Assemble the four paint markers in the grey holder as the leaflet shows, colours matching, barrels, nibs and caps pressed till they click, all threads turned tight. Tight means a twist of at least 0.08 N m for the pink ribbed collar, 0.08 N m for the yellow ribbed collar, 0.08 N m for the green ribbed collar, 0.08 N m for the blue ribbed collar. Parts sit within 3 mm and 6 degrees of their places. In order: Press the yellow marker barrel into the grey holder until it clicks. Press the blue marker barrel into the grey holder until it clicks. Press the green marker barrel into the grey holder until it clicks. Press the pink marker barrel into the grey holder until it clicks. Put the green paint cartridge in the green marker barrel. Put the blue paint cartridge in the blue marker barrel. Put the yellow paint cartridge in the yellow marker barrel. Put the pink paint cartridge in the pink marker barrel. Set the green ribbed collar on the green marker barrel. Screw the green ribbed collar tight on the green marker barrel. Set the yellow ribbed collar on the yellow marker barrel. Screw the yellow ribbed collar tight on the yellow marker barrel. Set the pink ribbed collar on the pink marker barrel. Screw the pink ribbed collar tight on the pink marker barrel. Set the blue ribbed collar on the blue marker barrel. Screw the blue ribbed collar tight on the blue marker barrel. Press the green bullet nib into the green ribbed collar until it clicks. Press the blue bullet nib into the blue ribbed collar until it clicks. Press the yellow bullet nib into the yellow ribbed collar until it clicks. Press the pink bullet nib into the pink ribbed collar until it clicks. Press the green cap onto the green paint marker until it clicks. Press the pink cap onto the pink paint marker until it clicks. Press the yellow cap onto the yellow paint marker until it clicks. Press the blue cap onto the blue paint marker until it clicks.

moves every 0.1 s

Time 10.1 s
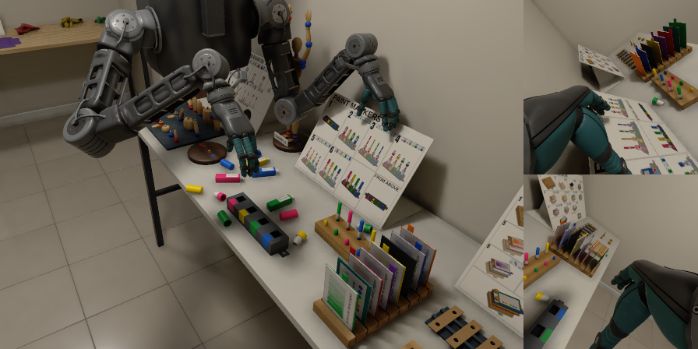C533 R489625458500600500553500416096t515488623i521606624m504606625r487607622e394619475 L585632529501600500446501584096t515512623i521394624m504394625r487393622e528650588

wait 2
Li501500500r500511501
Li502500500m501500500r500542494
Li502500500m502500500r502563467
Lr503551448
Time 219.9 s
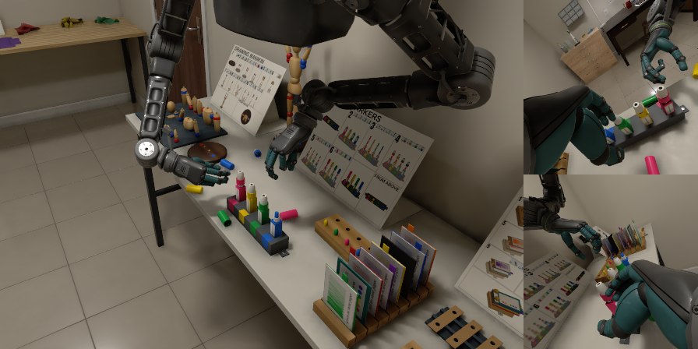C533 R471666508575547546553497415040t515519624i524574625m506575625r490540566e427589568 L512650487500600500577500564046t514484624i524423626m507423625r490460566e605572450

R502488548484503524500 L450498527500482500500
R504488548485503524500 L452501525500483501500
R506488549486503524500 L456503522500484501500
R508489550486503524500 L463506518500485500500
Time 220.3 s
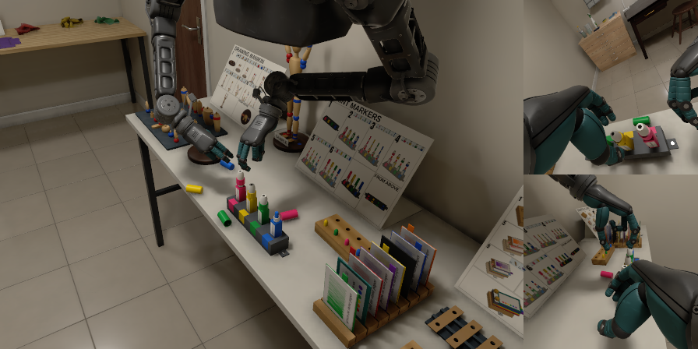C533 R472662530553580529550498414040t515519624i524574625m506575625r490540566e422564594 L492651498499600500558500581046t514484624i524423626m507423625r490460566e588581474

R509490549486503524500 L472510514500487500500
R510492546487502523500 L481513510500490500500
R508494533490502518500 L491511505500494500500
R505496520494502511500 L497507501
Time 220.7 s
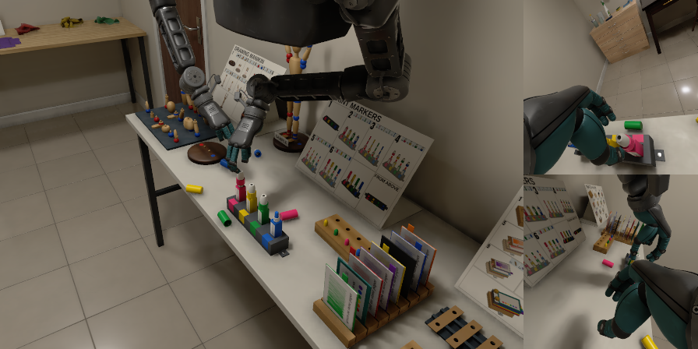C533 R475659546527596513548498412040t515519624i524574625m506575625r490540566e416542601 L485656501499600500547500588046t514484624i524423626m507423625r490460566e576583484

R503498514496501508500e501489504 L500505499
R503500515497500509500e499492501 L500505500500499500500
R504499517496501509500e489495494 L500504501
R503497517494501510500e489495494 L500502499
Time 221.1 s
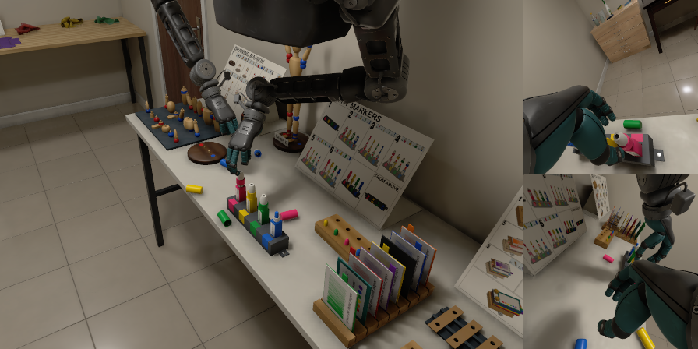C533 R476659553514599506547499412040t515519624i524574625m506575625r490540566e413539600 L485658501499600500546500589046t514484624i524423626m507423625r490460566e575584484

R504496517494501511500e497496499
R506497515495501510500
R503499509496501507500
hold
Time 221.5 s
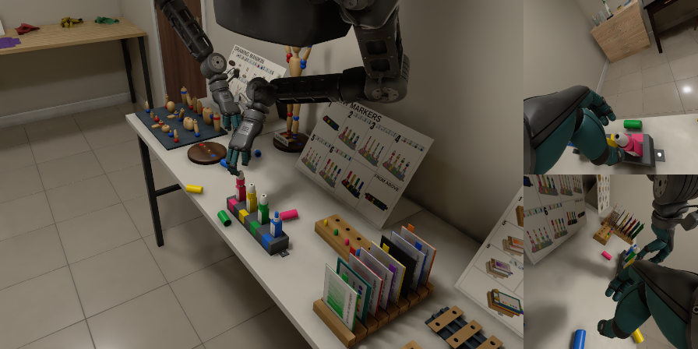C533 R477658558501600499545499411040t515519624i524574625m506575625r490540566e413538600 L485658501499600500546500589046t514484624i524423626m507423625r490460566e575584484

R501500501500500501500
R500500500
hold
L500502501t501494500i500506500m500505500
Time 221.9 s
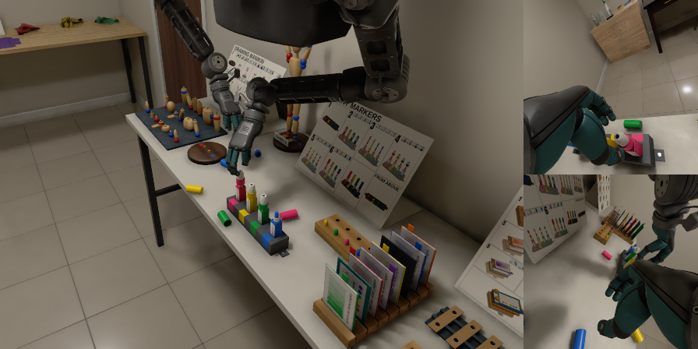C533 R477658558501600500545499411040t515519624i524574625m506575625r490540566e414538601 L485658501499600500546500589046t514484624i524423626m507423625r490460566e575584484

L500507501
L500512500i500506500m500505500
L500516500t500496500i500506500m500505500
L500518501t500496500i500506500m500505500
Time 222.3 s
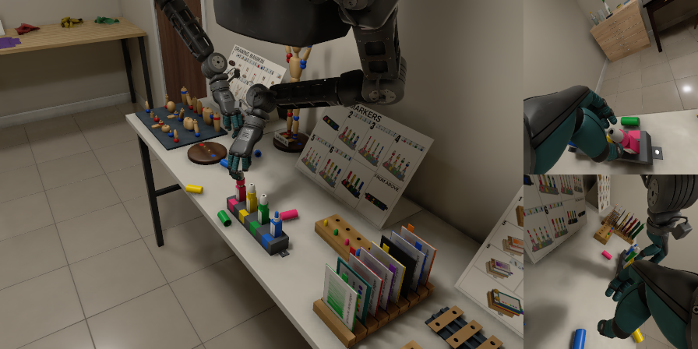C533 R477658558501600500545499411040t515519624i524574625m506575625r490540566e414538601 L485664501499600500546500589031t515477624i524431626m507430625r490460566e574585483

L500517501i500506500m500505500
L500514500t500496500i500506500m500505500
L500507500t500496500m500505500
L500502500t500496500i500501499m500505500
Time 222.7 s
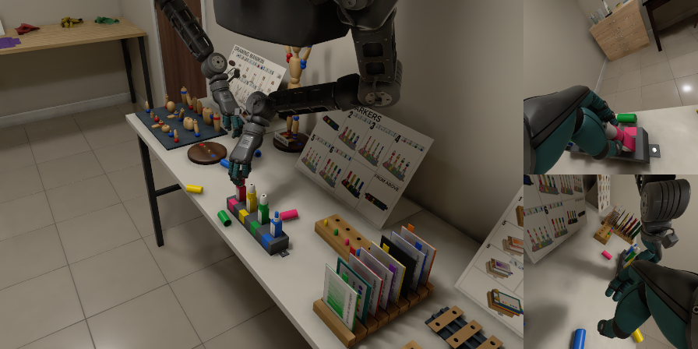C533 R477658557501600500545499411040t515519624i524574625m506575625r490540566e414538601 L485668501499600500546500589021t515473624i524437626m507436626r490460566e572586483

Lt500496500m500501500
Lt500499499i500504499m500502499
Lt500493498i499507499m500505498r500499499
L500500500500502500500t501487496i499510498m499508497r500500497
L500500501500509500500t501483495i498510497m499509496
L500500501500518500500t501489497i499507498m500505498r500500497
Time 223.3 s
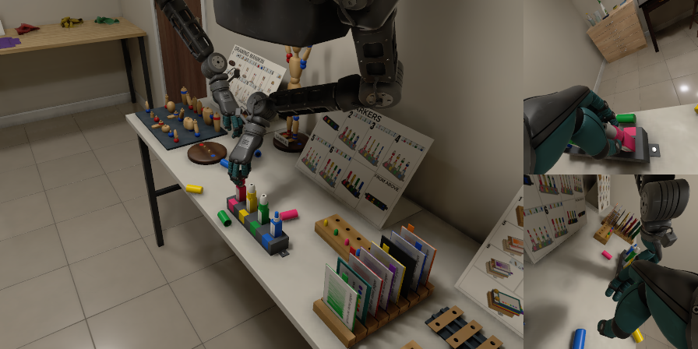C533 R477658558501600500545499411040t515519624i524574625m506575625r490540566e414538601 L485669502499600500551500586018t515471624i524438626m506438625r490460563e573587481

L501501500500528500500m500505498r500500497
L501501500501536500500r500500497
L501501500501543500500t501488497r500500497e518510453
L501501500500548500500t501486497i498508498m500506498r500499497
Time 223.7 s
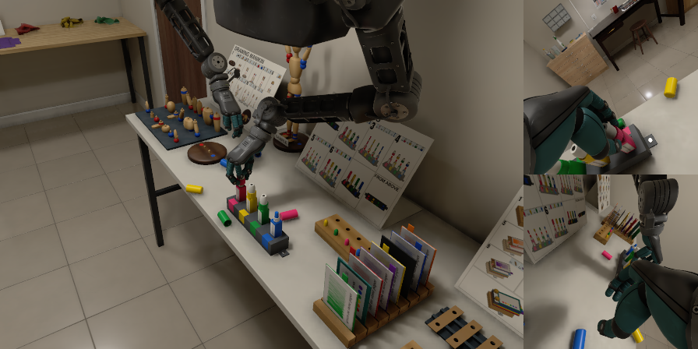C533 R477658558501600500545499411040t515519624i524574625m506575625r490540566e413538601 L485669502500600500587500549018t516471624i524438626m506438625r490460560e580590466

L501501499500551500500t501485495i498509497m500507497e504512440
L500501499501551500500t501484495r500499498
L500501499501551500500r500499498e476515427
L500501500501551500500
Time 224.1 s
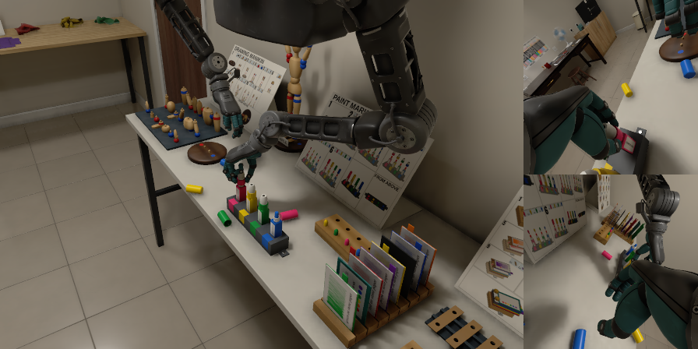C533 R477658558501600500545499411040t515519624i524574625m506575625r490540566e414538601 L485669502499600500597501474018t515471624i524439625m506438625r490458557e576596439

L499501499501549500500
L499501499501547500500r500499499
L499501499501547499500e427495443
L499501500500547499500
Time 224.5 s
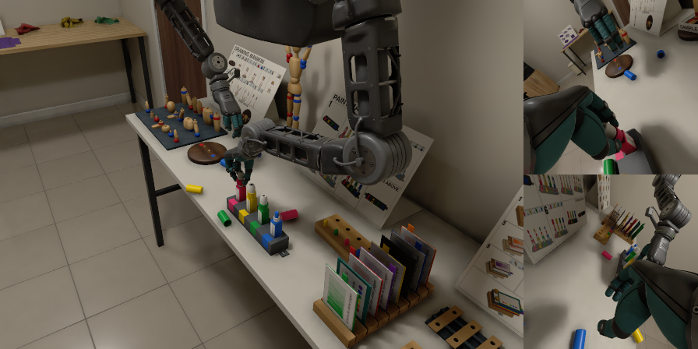C533 R477658558501600500545499411040t515519624i524574625m506575625r490540566e414538601 L485669502498600500555501416018t515471624i524439625m506438625r490457556e551597412

L499501499500548499500
L500501499500550499500
L499501498500551499500
L499501499500551498500
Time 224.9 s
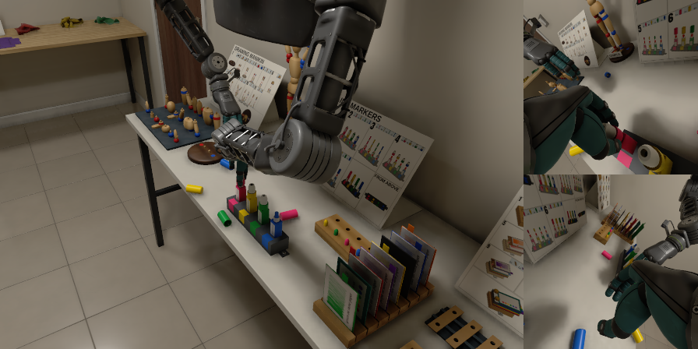C533 R477658557500600500545499411040t515519624i524574625m506575625r490540566e414538601 L486669502498600500484500401018t515471624i524439625m506438625r490457555e515588403

L499501500499551498500e454492526
L499501500500551499500
L500501501500548499500e478504537
L498501500499543500500e493511538
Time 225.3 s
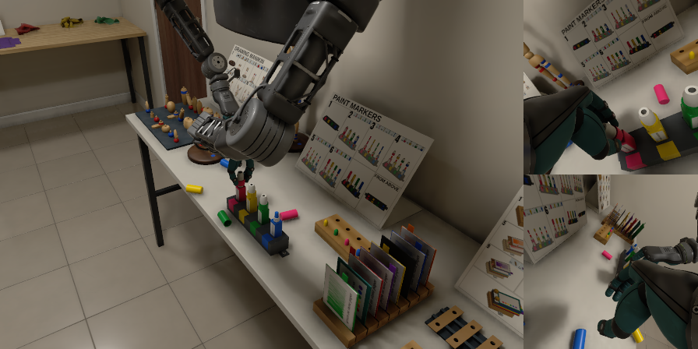C533 R477658557500600500545499411040t515519624i524574625m506575625r490540566e414538601 L485669501499600501421500439018t515471624i524438625m506438625r490457555e500586415

L500501501499534499500e502513533
L500501501499525499500e504511526
L499500500499514500500
L499500500499505500500e502503508
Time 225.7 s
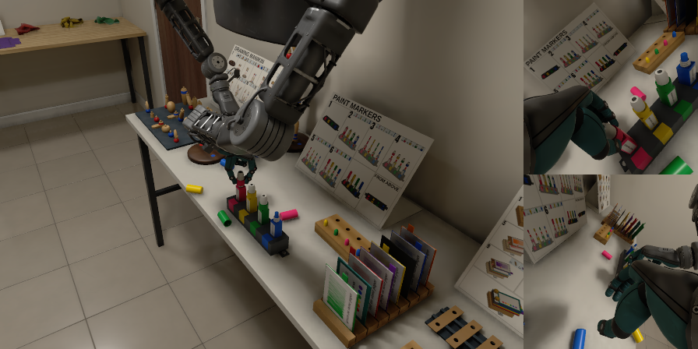C533 R477658558501600500545499411040t515519624i524574625m506575625r490540566e413538601 L485669502500600501404500473018t515471624i524438625m506438625r490457555e501591425

L499501500t501485496
Lt500489497i499507498m500504498
Lt500490497i499506498
L499500501500502500500t500495499i499503499m500502499
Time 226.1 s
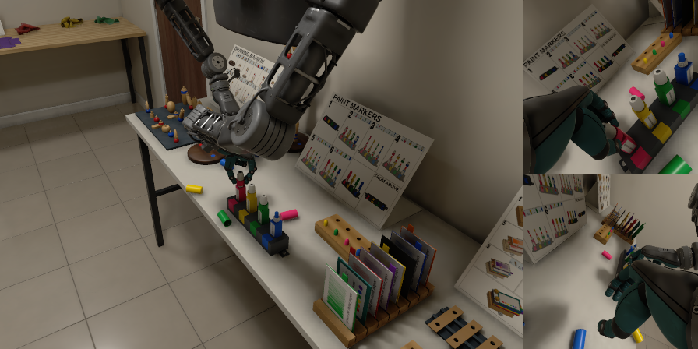C533 R477658558501600500545499411040t515519624i524574625m506575625r490540566e414538601 L485669501500600501404500474018t515471624i524438625m506437625r490457555e501591426

L499499501500505500500t500501500i500499500m500500501e501502505
L499499501500499500500t500502500i500498500m500498500e511507503
L500499501500488500500t500504500i500496500m500496500e524512499
L501500499499476500500t500507500i500491499m500492499r500501503
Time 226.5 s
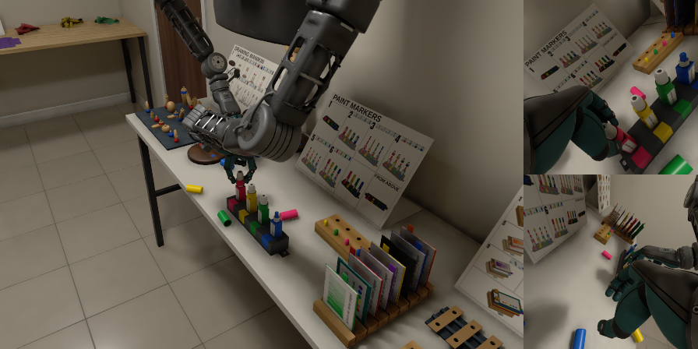C533 R477658558501600500545499411040t515519624i524574625m506575625r490540566e413538601 L485669502500600501405500469023t515474624i524435626m506435625r490457555e506594427

L501499499499467500500t500505500i500492500m500494500r500501505e534510484
L500499499500458501500t500502500i500495500r500501506
L501499500500451501500i500499500r500501506
L501499500500448500500i500501500r500501505
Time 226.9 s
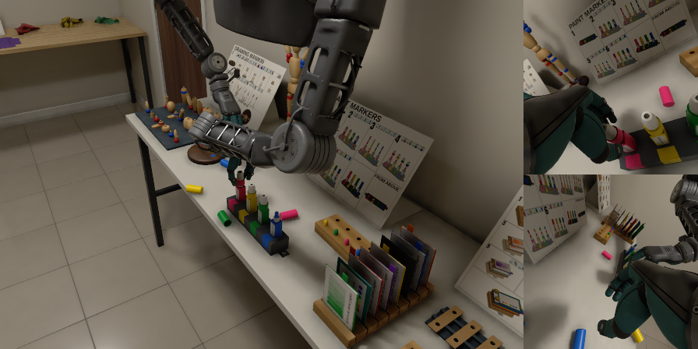C533 R477658558501600500545499411040t515519624i524574625m506575625r490540566e414538601 L485669501499600500440500420034t515478624i524428625m506429625r490459562e524598419

L500499500500447500500r500501504
L501500501500446501500
L501500501501446501500e568501511
L501500501501447501500
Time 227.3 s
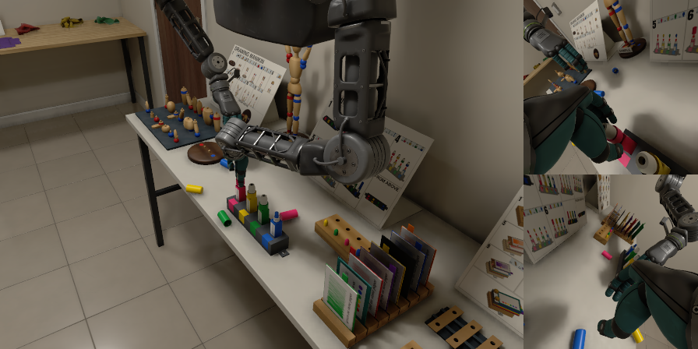C533 R477658557501600500545499411040t515519624i524574625m506575625r490540566e414538601 L485668501500600500517500401034t515478624i524429625m506429625r490460566e550599418

L501500502500448501500
L500499502500450501500
L500499502499452501500
L499499502499453501500
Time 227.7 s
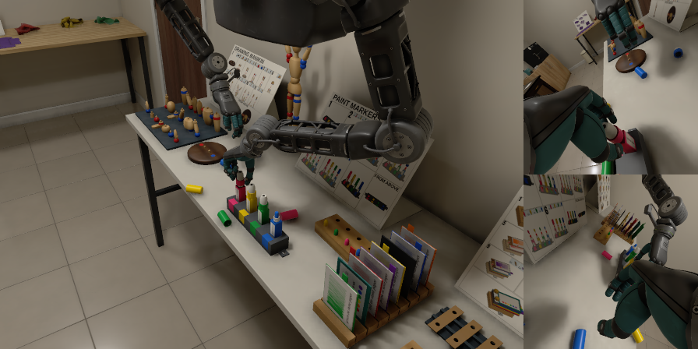C533 R477658557501600500545499411040t515519624i524574625m506575625r490540566e414538601 L485668501500600501580501440034t515478624i524429625m506429625r490460566e577596439

L500500502499454501500
L500500501499456500500e522460593
L501500501499458500500e506459584
L501501501499460500500e494463570
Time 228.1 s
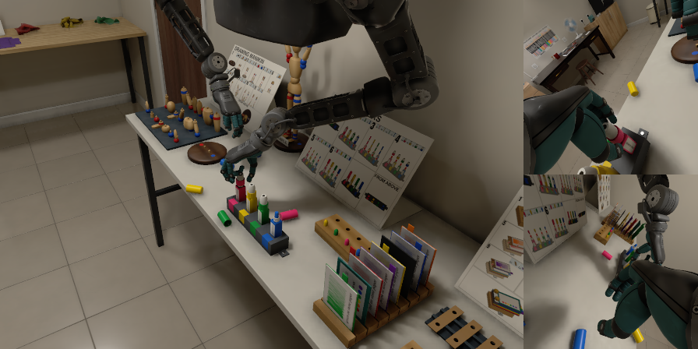C533 R477658558501600500545499411040t515519624i524574625m506575625r490540566e414538601 L485668501499600501600500503034t515478624i524429625m506429625r490460566e587581476

L501500502499461500500e486471555
L499499502499461500500e483490529
L498499501499460500500e482508507
L497499499499460500500e479518497
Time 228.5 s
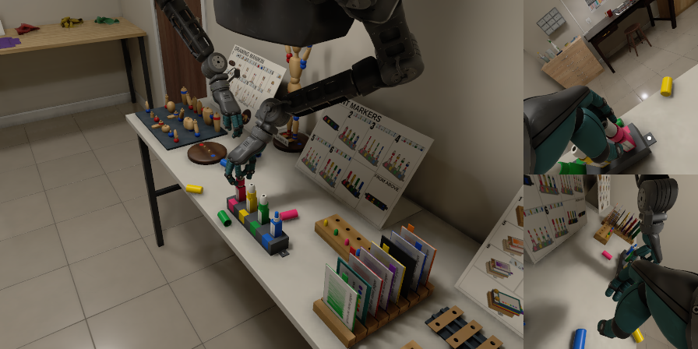C533 R477658558501600500545499411040t515519624i524574625m506575625r490540566e414538601 L485668501500600501581500558034t515478624i524429625m506429625r490460566e581575489

L498499501499461500500e475520495
L498499501499465500500e474519495
L499500501500473500500e477516495
L499500501500482499500e484510497
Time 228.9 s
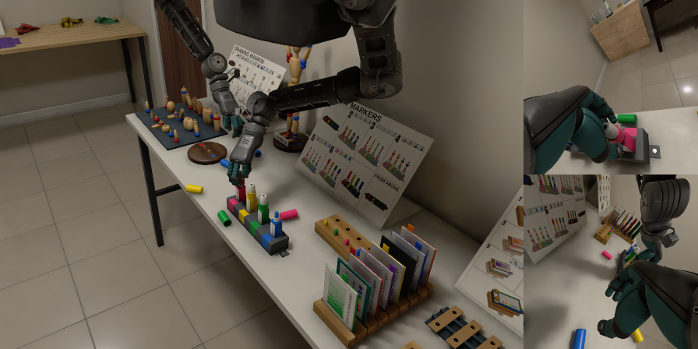C533 R477658558501600500545499411040t515519624i524574625m506575625r490540566e414538601 L485668501498600500542501591034t515478624i524429625m506429625r490460566e572583487

L500500501500492499500
hold
hold
L499500500
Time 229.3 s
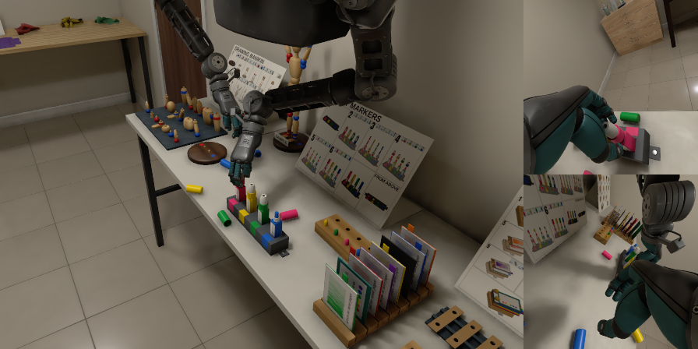C533 R477658558501600500545499411040t515519624i524574625m506575625r490540566e414538601 L485668502499600500536501593034t515478624i524429625m506429625r490460566e570584487

hold
Lt500496500i500505500m500504500
L500501500500506500500e503506489
L500502500500512500500i500505500m500504500e505512478
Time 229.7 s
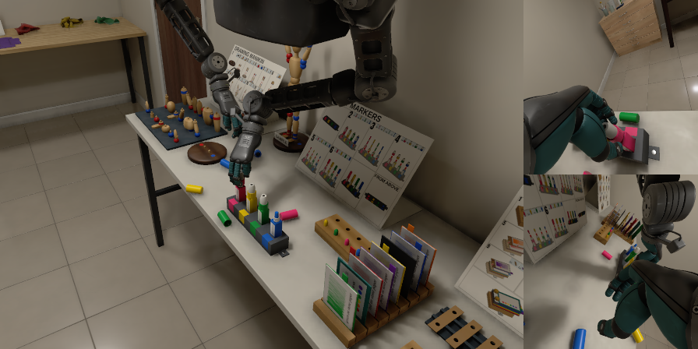C533 R477658558501600500545499411040t515519624i524574625m506575625r490540566e414538601 L485668502499600500539500592028t515475624i524433625m506432625r490460566e570585485

L500502499500510500500t500497500i500505500m500504500
L500501500i500505500m500504500
Lt499497500i500505500m500505500
L500500501500501500500t500497500i500500499m500500501
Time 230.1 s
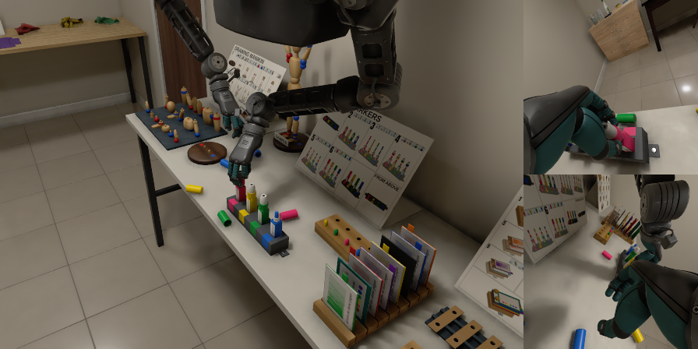C533 R477658558501600500545499411040t515519624i524574625m506575625r490540566e414538601 L485669502499600500547500588021t515473624i524437626m506436625r490460566e571587481

L501500500500507500500i499503499m500501499
L501501500500515500500t501491498i499506498m500504498r500500498
L500501499500525500500t501486496i498510498m500508497r500500497
L500501500500534500500t501485495i498510497m500508497
